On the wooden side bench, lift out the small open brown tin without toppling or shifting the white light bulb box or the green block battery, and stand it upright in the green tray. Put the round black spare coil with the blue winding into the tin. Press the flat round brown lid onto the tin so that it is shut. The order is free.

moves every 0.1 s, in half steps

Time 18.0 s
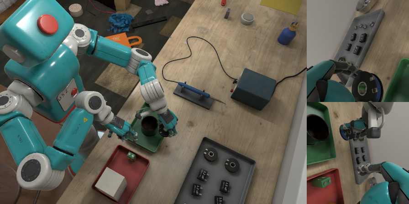C560 R482673314497595470599500489063t510492581i516569582m504570583r494526543l486526539e437649282 L517687326500600500429500570039t510495582i516446583m504446583r493473539l486474535e491672387

L428470554
L434484549e500504542
L453500535
L473512520
L487510508
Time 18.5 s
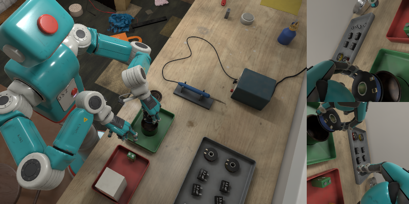C560 R482673314497595470599500489063t510492581i516569582m504570583r494526543l486526539e437649282 L503684337500600500429500570039t510495582i516446583m504446583r493473538l486474534e490674397

L493504503
hold
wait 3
L498500499
L500500497
hold
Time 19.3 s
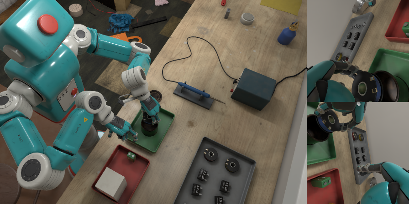C560 R482673314497595470599500489063t510492581i516569582m504570583r494526543l486526539e437649282 L503685337500600500429500570039t510495582i516446583m504446583r493473538l486474534e490674397

hold
hold
L498512499
L501526496
L500530497501500498500
L498526499
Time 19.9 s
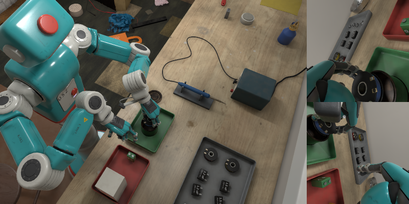C560 R482673314497595470599500489063t510492581i516569582m504570583r494526543l486526539e437649282 L503689336500600500429500570039t510495582i516446583m504446583r493473538l486474534e489677397

L497522500
L497518500
L497510500
hold
L497500500
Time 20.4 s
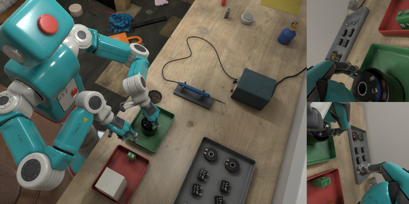C560 R482673314497595470599500489063t510492581i516569582m504570583r494526543l486526539e437649282 L503693336501600500429500570039t510495582i516446583m504446583r493473538l486474534e488678398

hold
Lt500486498i499506499m500508498
Lt500495500i500502500m500503500
Lt500501500i500499500m500499500
Lt500503500i500497500m500497500
Lt500504500i500495500m500495500
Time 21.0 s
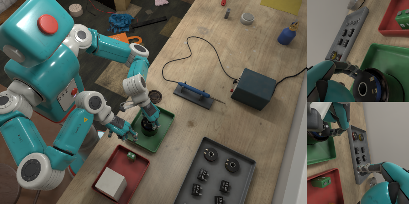C560 R482673314497595470599500489063t510492581i516569582m504570583r494526543l486526539e437649282 L503694336501600500429500570044t510498582i516444583m504444583r493473538l486474534e488678398

Lt500507500i500490500m500490500r500500501l500501501
Lt500504500i500492500m500493500r500499503l500501503
L499498502i500496500r500500503
hold
L497498500r500500501
L497498500r500500501l500500501
Lr500500501
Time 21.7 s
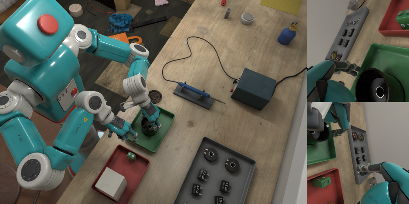C560 R482673314497595470599500489063t510492581i516569582m504570583r494526543l486526539e437649282 L503693336501600500429500570056t510503582i516436583m504436583r494473541l486475537e488678398

L497494500r500500501
L497482500r500500501l501500501
L497468508500498500500r500500501
L502466536500492500500r500500501
L506476565500486500500r500500501
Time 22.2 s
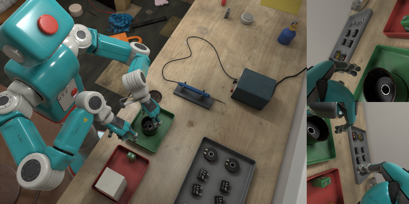C560 R482673314497595470599500489063t510492581i516569582m504570583r494526543l486526539e437649282 L504688339501600500427500568056t510503582i516436583m504436583r494473543l486475539e489676400

L507500583499482502500
L509522592499480502500
L509534595500480500500
L509538592500480500500
L507538583502482501500
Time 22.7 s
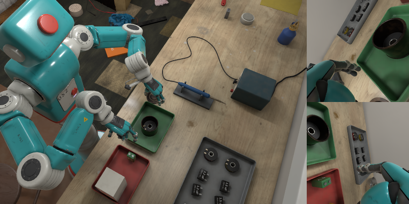C560 R482673314497595470599500489063t510492581i516569582m504570583r494526543l486526539e437649282 L506692360500600499417500556056t510503582i516436583m504436583r494473543l486475539e481674423

R497500500 L505536572502484501500
L502534543
L498532516501496498500
L499520502
hold
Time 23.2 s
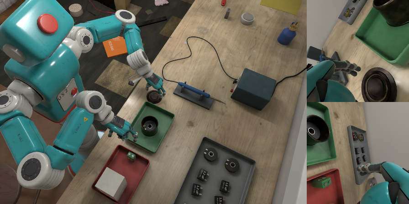C560 R482673314497595470599500489063t510492581i516569582m504570583r494526543l486526539e437649283 L508702372500600500412500548056t510503582i516436583m504436583r494473543l486475539e475669432

L496500499
hold
hold
Li499499500m500504499
Lt500502499i497497499m499516495
Lt500504499i496495498m499530482
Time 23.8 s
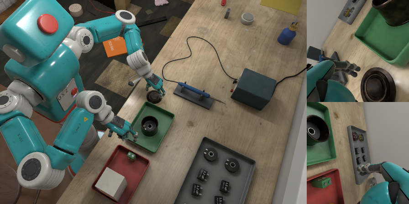C560 R482673314497595470599500489063t510492581i516569582m504570583r494526543l486526539e437649283 L508702372500600500412500548054t510503582i515435583m504441582r494473543l486475539e475669432

Lt499505498i495495498m500530472
Lt500504498i497497498m501518474
Lm501507485
Lt500501499
Lm500501496
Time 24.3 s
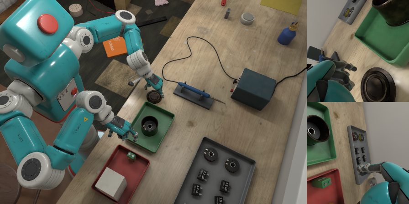C560 R482673314497595470599500489063t510492581i516569582m504570583r494526543l486526539e437649283 L508702372500600500412500548047t510508580i510431580m504471552r494473543l486475539e475669432

hold
L497508498
L497520498
L497522498
L497520498
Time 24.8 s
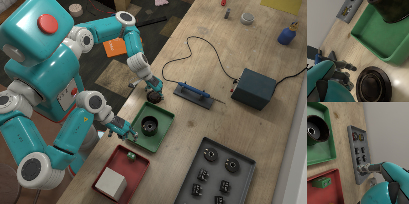C560 R482673314497595470599500489063t510492581i516569582m504570583r494526543l486526539e437649283 L508705372500600500412500548047t510508579i510431580m504472549r494473543l486475539e474671432

L497518498
L497516500
L497508500
hold
hold
Lt500498499i499503498
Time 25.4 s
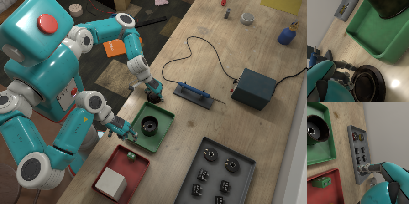C560 R482673314497595470599500489063t510492581i516569582m504570583r494526543l486526539e437649283 L508709372500600500412500548047t510508579i510431580m504472549r494473543l486475539e474673432

Lt500495497i499505497
L497502500i500505497
Lt500494496i500505496
Lt500496501i500504501
Lt500493503i500510502m500500499r500500499l500499500
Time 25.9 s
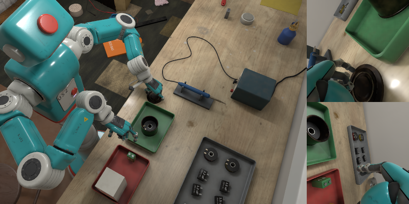C560 R482673314497595470599500489063t510492581i516569582m504570583r494526543l486526539e437649283 L508709372500600500412500548041t510504576i509434576m504472549r494473543l486475539e474673432

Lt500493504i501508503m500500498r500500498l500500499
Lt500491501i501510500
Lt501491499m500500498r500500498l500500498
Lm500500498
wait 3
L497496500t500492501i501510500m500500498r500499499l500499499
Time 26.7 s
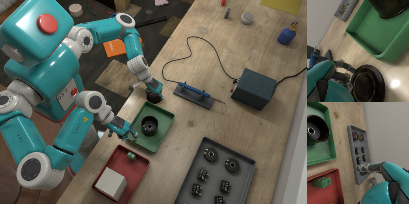C560 R482673314497595470599500489063t510492581i516569582m504570583r494526543l486526539e437649283 L508709372500600500412500548036t510500576i510437576m504472546r494473541l486474537e474673432

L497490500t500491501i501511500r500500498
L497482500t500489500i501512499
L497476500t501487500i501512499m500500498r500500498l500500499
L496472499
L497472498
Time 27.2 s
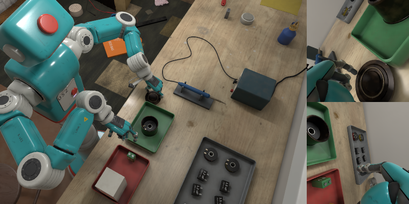C560 R482673314497595470599500489063t510492581i516569582m504570583r494526543l486526539e437649283 L508705372500600500412500548032t510498577i510441577m504471543r494473539l486473535e475671432

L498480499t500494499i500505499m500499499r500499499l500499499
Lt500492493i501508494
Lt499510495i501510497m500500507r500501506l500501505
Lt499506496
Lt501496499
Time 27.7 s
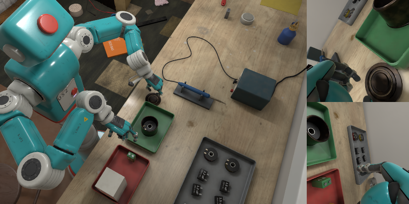C560 R482673314497595470599500489063t510492581i516569582m504570583r494526543l486526539e437649283 L508702372500600500412500548015t510489573i512457572m504471545r494473540l486474537e475670432

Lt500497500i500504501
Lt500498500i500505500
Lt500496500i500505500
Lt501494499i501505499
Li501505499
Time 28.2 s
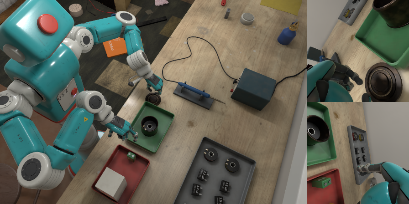C560 R482673314497595470599500489063t510492581i516569582m504570583r494526543l486526539e437649283 L508702372500600500412500548007t511485572i512464573m504471549r494474544l486474540e475670432

Lt501495500
Lt500495500i500502500
Lt500499500i499496500
Lt499511500i498481501
Lt499522503i498475504
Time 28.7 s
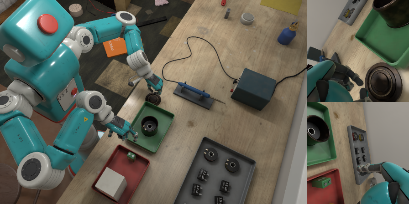C560 R482673314497595470599500489063t510492581i516569582m504570583r494526543l486526539e437649283 L508702372500600500412500548001t511480572i512466573m504471549r494474544l486474540e475670432

Lt499522507i497473508
Lt500517506i499480506
Lt500510504
Li501494500
Lt499503500
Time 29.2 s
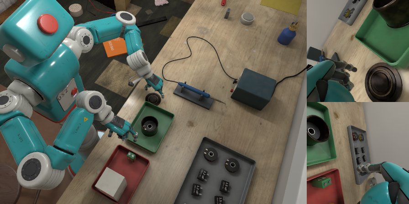C560 R482673314497595470599500489063t510492581i516569582m504570583r494526543l486526539e437649283 L508702372500600500412500548046t510507580i510431580m504471549r494474544l486474540e475670432

hold
Lt500501500
L493506493
L490516483
L490522483
L494524488
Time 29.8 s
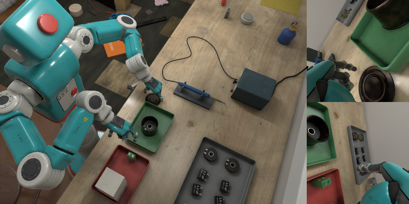C560 R482673314497595470599500489063t510492581i516569582m504570583r494526543l486526539e437649283 L507705369500600500412500548047t510508580i510431580m504471549r494474544l486474540e475674430

L495522494
L497520498
L497512500
L497504500
hold
hold
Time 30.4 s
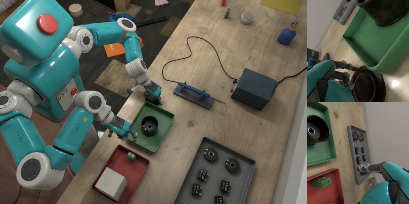C560 R482673314497595470599500489063t510492581i516569582m504570583r494526543l486526539e437649283 L506709368500600500412500548047t510508580i510430580m504471549r494474544l486474540e475676429

Lt500497498i500505497
Lt500495497
Lt500495497i500505497
Lt500494497i500505496
Lt500495500i500503501
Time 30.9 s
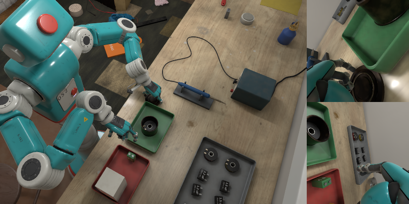C560 R482673314497595470599500489063t510492581i516569582m504570583r494526543l486526539e437649283 L506709368500600500412500548041t510504576i510435575m504471549r494474544l486474540e475676429

Lt500493503i500508502m500500499r500500499l501500499
Lt500493503i500509503m500500498r500500498l501500498
Lt500492501i500511500
Lm500500498r500500498
Li501508499m500500498r500500498l500500498
Li501507500
hold
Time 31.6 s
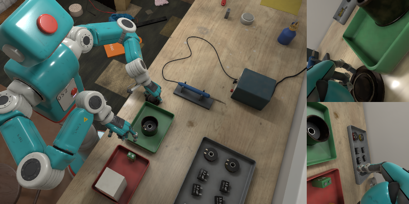C560 R482673314497595470599500489063t510492581i516569582m504570583r494526543l486526539e437649283 L506709368500600500412500548039t510503577i510437576m504471546r494474540l486474536e475676429

Lm500500498r500500498l500500498
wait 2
L499496502
L499490502t500492501m500500499r500499499l500499500
L498482503
L498476506
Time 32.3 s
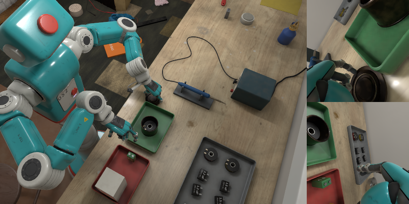C560 R483673314497595470599500489063t510492581i516569582m504570583r494526543l486526539e437649283 L507708368500600500412500548036t510501577i510439577m504471544r494473538l486474535e475675429

L498474506
L499474504
L499482502
hold
hold
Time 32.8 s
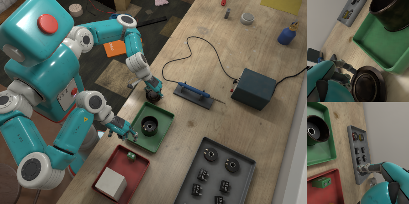C560 R482673314497595470599500489063t510492581i516569582m504570583r494526543l486526539e437649283 L507702370500600500412500548036t510501577i510438577m504471543r494473538l486473535e476672430

hold
L496482495500502500500
L496466485500506500500
L493458454498514499500
L490458424498522499500
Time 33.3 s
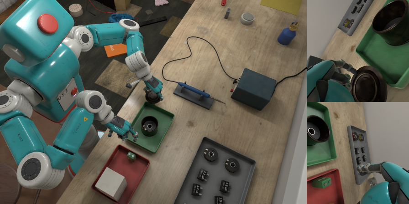C560 R482673314497595470599500489063t510492581i516569582m504570583r494526543l486526539e437649283 L506695363500600499416500554036t510501577i510438577m504471543r494473538l486473535e479674426

L487458408500526500500
L485458404501528498500
L485458406501528498500
L485462416500526500500
L488478440498520499500
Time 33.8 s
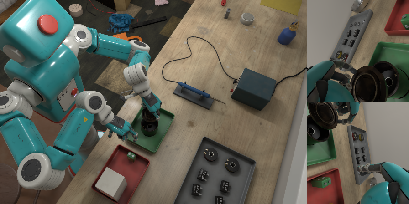C560 R482673314497595470599500489063t510492581i516569582m504570583r494526543l486526539e437649283 L504685339500600500431500573036t510501577i510438577m504471543r494473538l486473535e489676401

L493496465498512499500
L498504486
hold
hold
hold
L497514500
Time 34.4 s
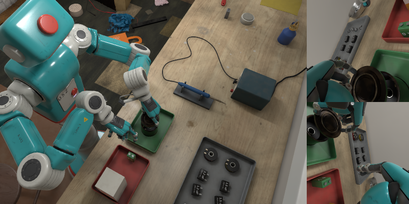C560 R482673314497595470599500489063t510492581i516569582m504570583r494526543l486526539e437649283 L503686336501600500434501575036t510501577i510438577m504471543r494473538l486473535e489676397

L497530500
L496534502
L496528502
L497518500
L497512500
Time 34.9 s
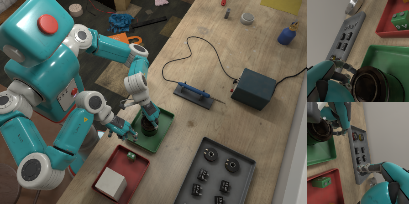C560 R482673314497595470599500489063t510492581i516569582m504570583r494526543l486526539e437649283 L503693336501600500434501575036t510501577i510438577m504471543r494473538l486473535e487680399

L497508500
L497508500
L497510500m500499499r499499500
L498512499
L500510500502500501500t501496500i500502500
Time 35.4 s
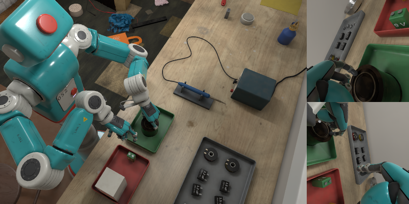C560 R482673314497595470599500489063t510492581i516569582m504570583r494526543l486526539e437649283 L503695336501600499434501575032t509499577i510443576m504470542r493472538l486473535e487680399

hold
L499502502
L499494502
L497488500
L497484500t500497500
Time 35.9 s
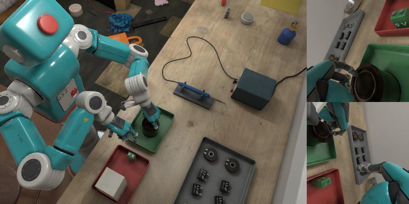C560 R483673314497595470599500489063t510492581i516569582m504570583r494526543l486526539e437649283 L503694336500600500434500575029t510496577i510444576m504470542r493472538l486473535e487680399

L496488502i500500499
L496494502
Lt500504496i500498497m500501507r500501506l500501504
Lt500504495
Li500499498
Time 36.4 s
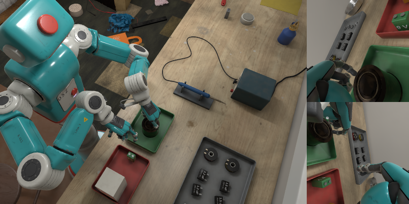C560 R482673314497595470599500489063t510492581i516569582m504570583r494526543l486526539e437649283 L503692336500600500434500575029t510497574i510444574m504471547r493473542l486474538e488679398

Lt500497498i500505499
Lt500495500i500505500
Lt500495500i500505500
Lt500496500i500505500
Lt500496500i500505500
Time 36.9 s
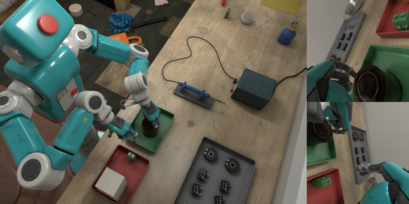C560 R482673314497595470599500489063t510492581i516569582m504570583r494526543l486526539e437649283 L503692336500600500434500575022t510492572i510449573m504471549r493473544l486474539e488679398

Li500505500
Lt501497500i501505500
Li501505500
Lt501496500i501505500
Lt500495500i500505500
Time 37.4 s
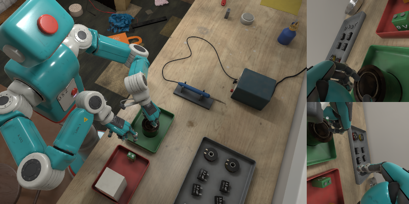C560 R482673314497595470599500489063t510492581i516569582m504570583r494526543l486526539e437649283 L503692336500600500434500575015t511488572i511456573m504471549r493473544l486474539e488679398

Lt500494500i500505500
Li500505500
Lt501496500i501505500
Lt501497500i501505500
Lt500496499i501505499
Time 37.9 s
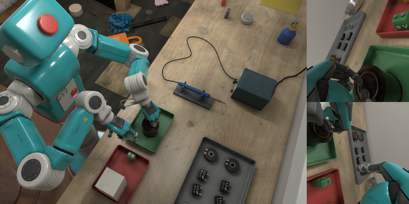C560 R482673314497595470599500489063t510492581i516569582m504570583r494526543l486526539e437649283 L503692336500600500434500575005t511482573i512463573m504471549r493473544l486474539e488679398

Lt500496499
L497498500t499501500i499496500
L500488497t499509500i498484500
L502480494
L501484496
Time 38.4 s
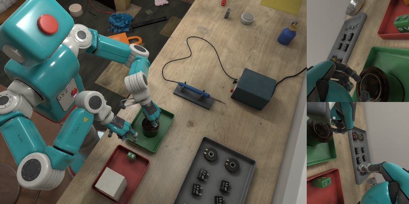C560 R482673314497595470599500489063t510492581i516569582m504570583r494526543l486526539e437649283 L504690335500600500434500575012t511485572i511454573m504471549r493473544l486474539e488678397

L498492499
hold
hold
hold
Lt507497502i499494502m500500503
Lt523484501i500480504m499495519r500501509l500500503
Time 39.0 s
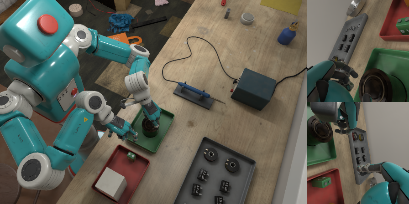C560 R482673314497595470599500489063t510492581i516569582m504570583r494526543l486526539e437649283 L504690335500600500434500575017t514487573i510448574m504471551r493473544l486474539e488678397

Lt533470494i502467500m498468533r498485530l498496518
Lt528459483i506464491m499438523r495452532l493475529
Lt509457475m499436503r495432511l487451518
Lt495468479i505490493m501458488r497444492l488452503
Lt493484487i503496497l496469492
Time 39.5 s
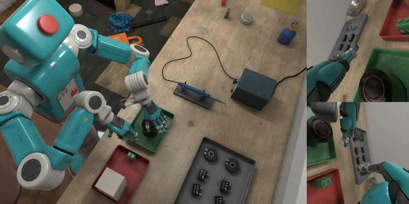C560 R482673314497595470599500489063t510492581i516569582m504570583r494526543l486526539e437649283 L504690335500600500434500575020t545438551i516409567m502406575r488413572l474433566e488678397

Lt497498499i500504504m501500499l499490493
Lt498509507i495522515m500526511r500510507l500502501
Lt492518511i494544518m500557502r502545512l503521508
Lt483526508i496550511m501562478r504565491l510545499
Lt476530498i499538503m502542467r505554469l511546480
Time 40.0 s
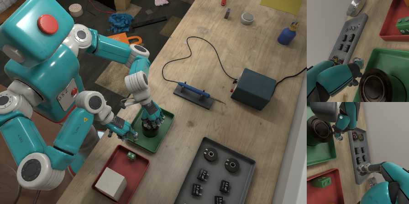C560 R482673314497595470599500489063t510492581i516569582m504570583r494526543l486526539e437649283 L504690335500600500434500575000t529453559i511453585m503465567r492461571l482455567e488678397

Lt482521497i500520498r503526469l506530472
Lt489513496
Lt496504498m500500497r500501496
L497500500t498502498i500504499r500500497l501500497
L500508503r500500497
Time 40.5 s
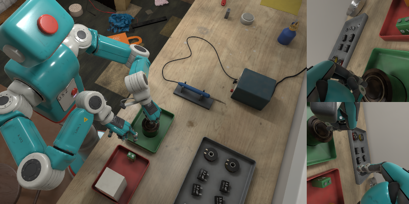C560 R482673314497595470599500489063t510492581i516569582m504570583r494526543l486526539e437649283 L504690335500600500434500575000t515470554i511466583m504471549r493474545l485474540e488678397

L502516504499500502500t499501499
L500516503
L499510502
L497508500
L497508500
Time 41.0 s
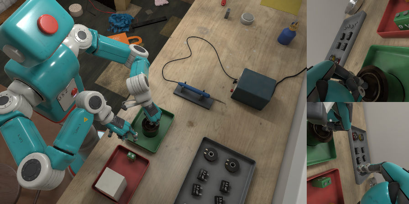C560 R482673314497595470599500489063t510492581i516569582m504570583r494526543l486526539e437649283 L504693335500600499434500575000t514471553i511469582m504471549r494474544l485474539e487679398

L499508502
L499512502
L496516502
L496518502
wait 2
L496510502
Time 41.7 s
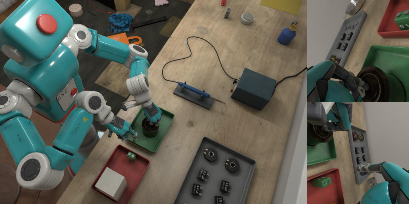C560 R482673314497595470599500489063t510492581i516569582m504570583r494526543l486526539e437649283 L505694335500600499434501575000t514471553i512471581m504471549r494474544l485474539e487680398

L495502504
L495494504
L496484502i500497501
L496478502
L496478502i500499500
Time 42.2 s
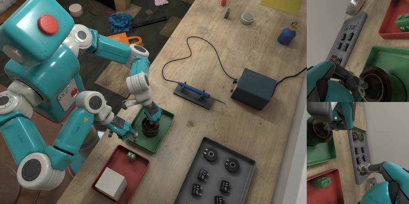C560 R482673314497595470599500489063t510492581i516569582m504570583r494526543l486526539e437649283 L504691335500600500434500575000t514471553i512468582m504471549r494474544l485474539e488678397

L497486500i500501500
hold
hold
Li500499500
Lt500501504i499495501
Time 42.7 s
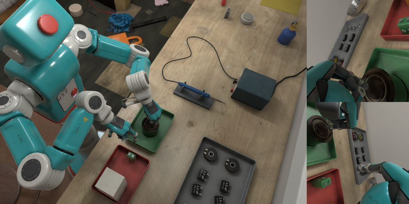C560 R482673314497595470599500489063t510492581i516569582m504570583r494526543l486526539e437649283 L504689335500600500434500575000t514471553i512469582m504471549r494474544l485474539e488678397

Lt498506516i498483503
Lt497521525i498470501
Lt496533522i499468497l501500500
Lt498532512i500477495
Lt499521503
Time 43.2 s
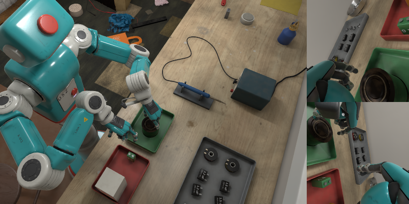C560 R482673314497595470599500489063t510492581i516569582m504570583r494526543l486526539e437649283 L504689335500600500434500575040t510502580i510433581m504471549r494474544l486474539e488678397

hold
hold
L497512500
L496526499501500498500
L496530499
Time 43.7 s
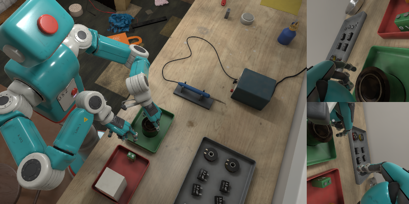C560 R482673314497595470599500489063t510492581i516569582m504570583r494526543l486526539e437649283 L504692335500600500434500575047t510507580i510431580m504471549r494474544l486474539e488679397

L494526501
L496514502
L497504500
hold
hold
Lt500498499i500503498
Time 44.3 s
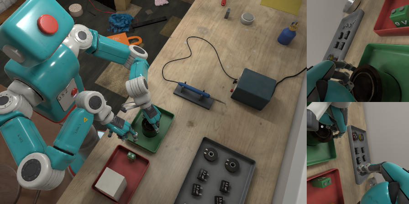C560 R482673314497595470599500489063t510492581i516569582m504570583r494526543l486526539e437649283 L504696335500600500434500575047t510507580i510431580m504471549r494474544l486474539e487681398

Lt500496497i500505497
Lt500496497i500505497
Lt500496497i500501499
Lt500495503i500506502
Lt500490504i501512503m500500498r500500498l500500498
